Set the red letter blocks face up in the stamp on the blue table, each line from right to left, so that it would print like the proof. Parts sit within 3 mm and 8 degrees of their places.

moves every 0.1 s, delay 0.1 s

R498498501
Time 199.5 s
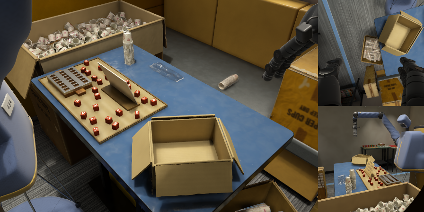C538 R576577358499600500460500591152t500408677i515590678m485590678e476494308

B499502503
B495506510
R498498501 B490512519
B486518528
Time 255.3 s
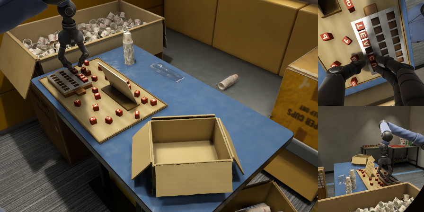C538 R399662537493600497405493469025t500475677i515522678m485522678e429541438

R547503495497470496500
R547506495496469496500
R547507495496470496500
R541506495497475497500
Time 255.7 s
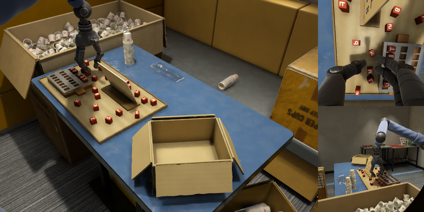C538 R422664534501600491430494429024t500476677i515522678m485522678e426536440

R533505495497481497500
R523503497498488498500
R514501498499494498500
R507500498
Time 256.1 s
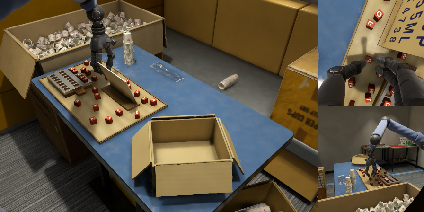C538 R437667532506599488452492413024t500476677i515522678m485522678e424534443

hold
hold
hold
hold
hold
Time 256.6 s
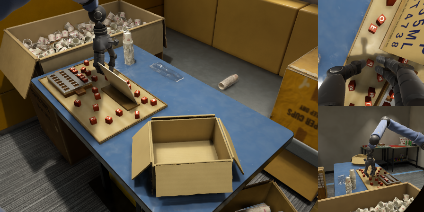C538 R440668532507599488455492411024t500476677i515522678m485522678e424534443

hold
R498498499
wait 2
R499504500e504509503
R499509500
R500511500
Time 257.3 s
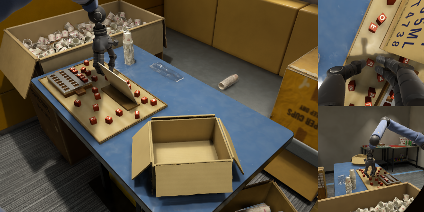C538 R439669532508599488455492411024t500476677i515522678m485522678e424535443

R499509500t500505499i500497500m500497500
R499506500t500506499i500496500m500496500
R499502500t500505500i500496500m500496500
Rt500499500i500496500m500501500
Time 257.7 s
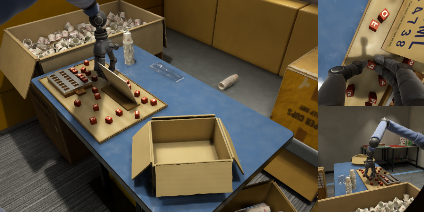C538 R440673532508599487455492411017t500480676i515520678m485520678e425537445

R499499499i500496500
Ri500496500
Rt500503500i500500499m500498500
R498497500501503500500t500507498i500498499m500495499
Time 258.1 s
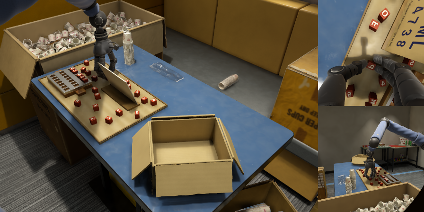C538 R440674532507599488455492411017t500479676i515515678m485521678e425537445

R496494500502508500500t500510497i500496498m500492498
R492491500503515499500
R487488501503521498500t500508497i500496499m500491497
R483485502504527498500m500490497
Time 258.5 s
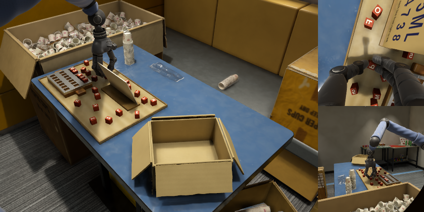C538 R437671533507599490440496420011t500483676i515512676m485521678e426538443

R480482503505532499500
R478481503505534499500m500489497
R478481503504534499500t500507498e500498496
R477484504504534500500e497493498
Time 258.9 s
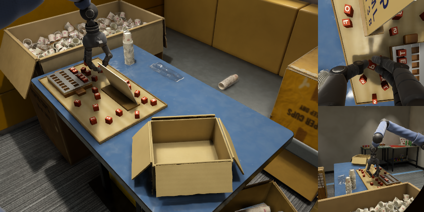C538 R429664535505600494410502457010t500483676i515510676m485521678e428539438

R477487504504534500500e500498497
R477491503504534500500e504506497
R478495503504534501500e506510497
R477497504504534502500
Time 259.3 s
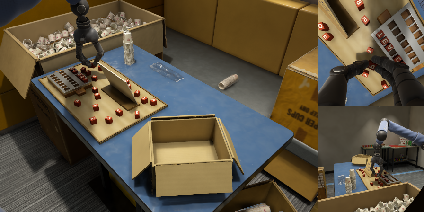C538 R419660537504600498400504507010t500483676i515510676m485521679e428537436

R477498504504534502500
R476498503504534502500
R477498503504534502500
R477498503504534503500
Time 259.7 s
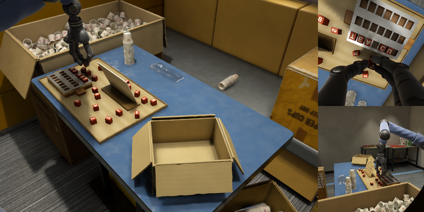C538 R410660539502600502417500556010t500483676i515510676m485521679e430540435

R477498504503535504500i500499500m500488496
R477499504503535504500
R477499504503534504500e504511502
R477499503503534504500e505512501
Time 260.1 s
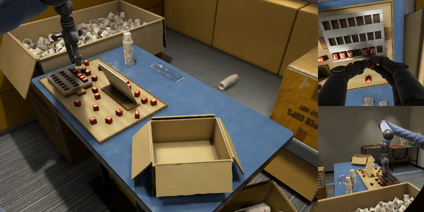C538 R401660541500600506450495587010t500483676i515510676m485521679e431543435

R478498503503534504500e504510501
R480499502502533505500e504510500
R483500502502533506500
R488501501502530505500
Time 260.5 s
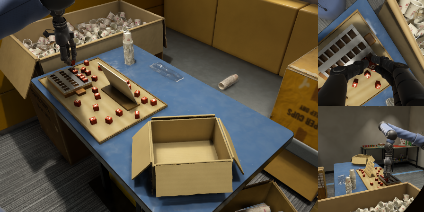C538 R391660543498599511506489599010t500483676i515509676m485521679e432546436

R492503501502524504500
R496503500502517504500
R498502499501510503500
R499500499
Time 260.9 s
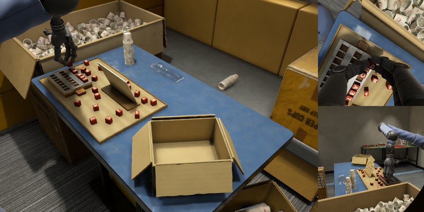C538 R389662544497599514537488592010t500483676i515509676m485521679e433549435

R499499499500501500500
hold
hold
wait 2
R499499499501500499500
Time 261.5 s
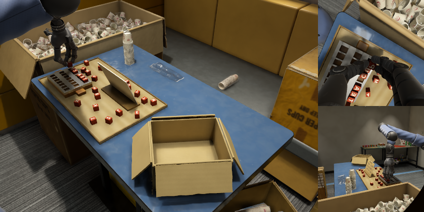C538 R389662544496599514540488591010t500483676i515509676m485521679e433550435

R498501498
R498502498501500499500
R499503499
R499503499501500500500
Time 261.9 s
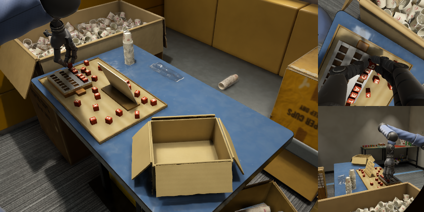C538 R388663543497599516540487591010t500483676i515509676m485521679e434550435

R498503499
R498503499
R499503500
R499503500
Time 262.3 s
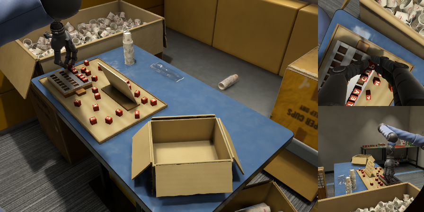C538 R388666543497599516540486591010t500483676i515509676m485521679e434551434

R499503499
R499502499
R499501499m500487495
hold
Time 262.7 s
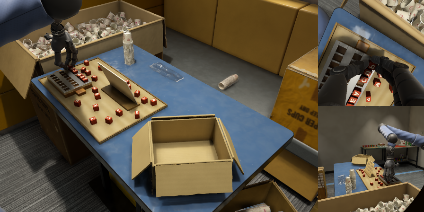C538 R388667544497599516540486590009t500483676i515509676m485521678e434552435

hold
Rt500503499m500493498
R500499500t500501500m500500501
Rt500499500i500502500m500502500
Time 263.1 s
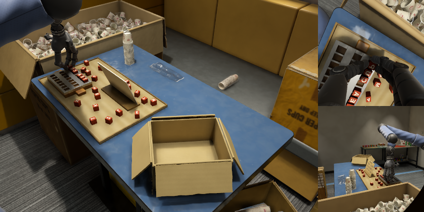C538 R388667544497599516540486590010t500483676i515509676m485520678e434552435

R500497500t500497500i500503500m500502500
R499493500
R499488500499500499500
R500485502498500498500m500499500
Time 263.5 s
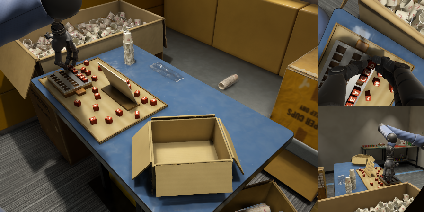C538 R389666544497599516540486591015t500480676i515512676m485523679e434551435

R501486504497500498500t500498500i500507501m500500499
R504490508496500497500t500497500i500508502e492491517
R506495511496500497500i500508502
R505500510496500497500m500499500
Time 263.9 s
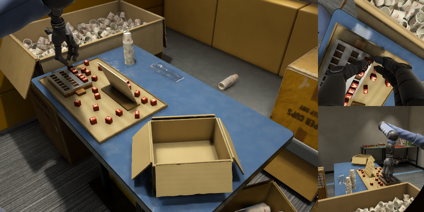C538 R390661546500599512540489591019t500478676i515517677m485522678e431546439

R503502506497501497500m500499500
R501504502
R500507499
R499507497i500501500
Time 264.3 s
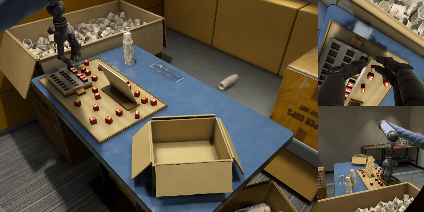C538 R392663549503600507540492591022t500477676i515521678m485522678e428543446

R498506497
hold
R499503499t500497502
R499502499500500500500t500496502
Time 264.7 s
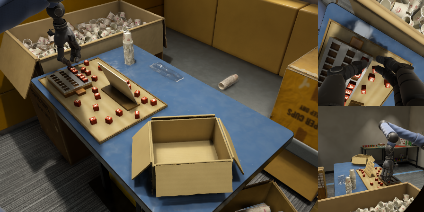C538 R392665548503600507540492591020t500480675i515522678m485522678e428544447

Rt500495502
Rt500494503
Rt500493503
R499498499
R499493498t500492503
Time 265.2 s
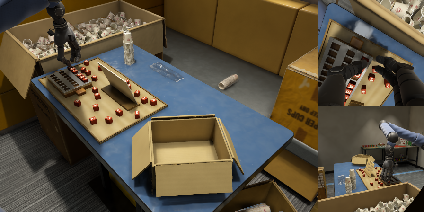C538 R392665548503600507540493591020t500479676i515522678m485522678e428544447

R501493494
R505493489501499500500t500500499
R511494481500497500500t500503498
R517493473500494499500t500504498
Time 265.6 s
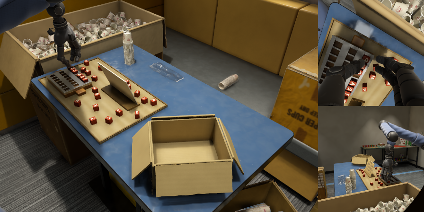C538 R393663546503600507540492591027t500472678i515522678m485522678e429544443

R522495464499487499500
R526497457498481499500t500501500e521528453
R528499454498475499500e520534451
R527499456498472498500e517536453
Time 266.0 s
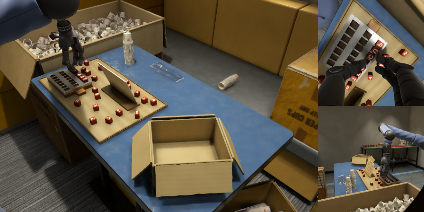C538 R401661534503600507526492596023t500476676i515522678m485522678e436552426

R520499466498476498500
R513499477498483499500
R510498483498487499500e504513484
R510498483498488499500e501504486
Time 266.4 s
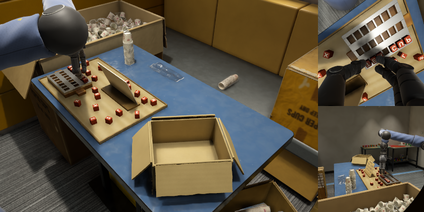C538 R411661516501600507488493599023t500476676i515522678m485522678e442566408

R510498482499489499500e500500483
R510498482499489499500e500499481
R509498483499489499500e499498484
R509499484499489499500e499499484
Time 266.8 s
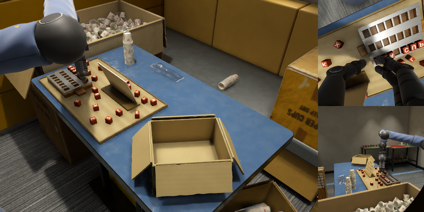C538 R416661509501600506470495595023t500476676i515522678m485522678e442567400

R509498483499489499500e499500483
R509498483499489499500e499499483
R509498483499488499500e498496483
R510498481499487500500e494485481
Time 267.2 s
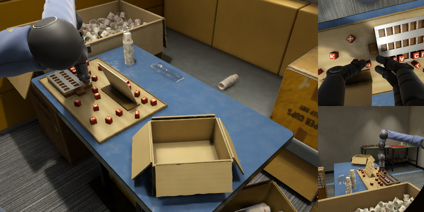C538 R420661502501600505455496589023t500476676i515522678m485522678e441566393

R511499479499486500500e490473479
R512498478500485499500e487466479
R513498477500485499500e487470480
R518499469499480500500e486474474
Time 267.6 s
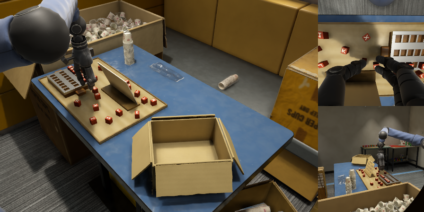C538 R425661493500600504436497577023t500476676i515522678m485522678e437555384

R524501460499473500500e483473468
R527502455500469500500
R527504454500468500500
R528506455499471499500
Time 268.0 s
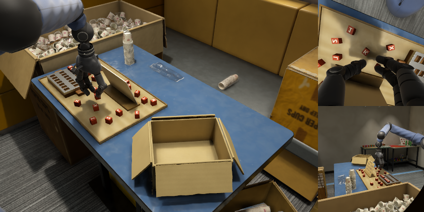C538 R435662477498600503412497548023t500476676i515522678m485522678e429542370

R528508455499476499500
R525508460499484500500
R521506466500491500500
R515503476500496499500
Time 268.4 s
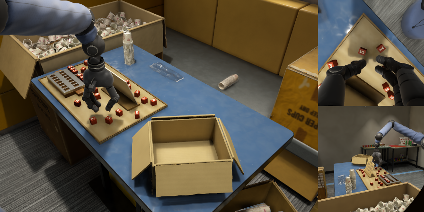C538 R447666458497600502401497514023t500476676i515522678m485522678e421534360

R509501485
R503500493
hold
hold
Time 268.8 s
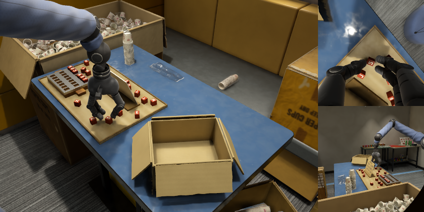C538 R452668450498600502401498511023t500476676i515522678m485522678e418532357

R499504500500499500500
R499509499
R499511499
R499510500t500504500i500496500m500496500
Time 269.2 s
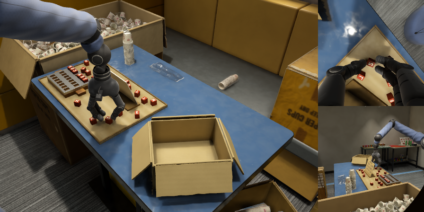C538 R452669450498600501401497510023t500476676i515522678m485522678e419533357

R499506500t500505500
R499502500t500505500i500496500m500495500
Rt500499500i500496500m500501500
Rt500499500i500496500m500501500
